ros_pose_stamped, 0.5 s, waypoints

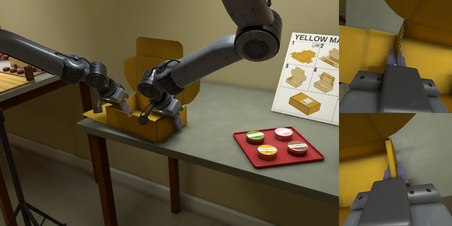R 359 -38 24, 51 -9 -86, -17 -98 0, 14. L 395 194 22, 55 -10 -83, -17 -99 1, 6. Base. Camera -557 -537 532, 79 45 -41, 48 -88 -5
right_pose: {position: {x: 0.3592, y: -0.0378, z: 0.0241}, orientation: {x: 0.960, y: -0.085, z: 0.267, w: 0.024}}
right_gripper: {position: 0.0135}
left_pose: {position: {x: 0.3954, y: 0.1940, z: 0.0219}, orientation: {x: 0.954, y: -0.079, z: 0.288, w: 0.028}}
left_gripper: {position: 0.0061}
base: {forward: 0.0000, left: 0.0000, turn_left: 0.000}

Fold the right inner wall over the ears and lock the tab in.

right_pose: {position: {x: 0.3604, y: -0.0384, z: 0.0137}, orientation: {x: 0.951, y: -0.083, z: 0.295, w: 0.029}}
right_gripper: {position: 0.0106}
left_pose: {position: {x: 0.3944, y: 0.1945, z: 0.0209}, orientation: {x: 0.953, y: -0.078, z: 0.292, w: 0.030}}
left_gripper: {position: 0.0351}
base: {forward: 0.0001, left: 0.0000, turn_left: 0.000}
